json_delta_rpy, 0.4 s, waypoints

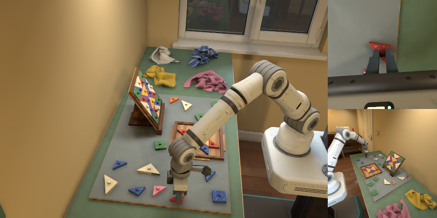R 545 388 37, 0 -1 -100, -8 100 -1, 12. Base. Camera 522 1093 925, 10 -81 -58, -99 -13 2

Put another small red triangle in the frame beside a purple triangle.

{"arm": {"position": {"x": 0.1, "y": 0.1, "z": 12.7}, "grip": 0.07}}
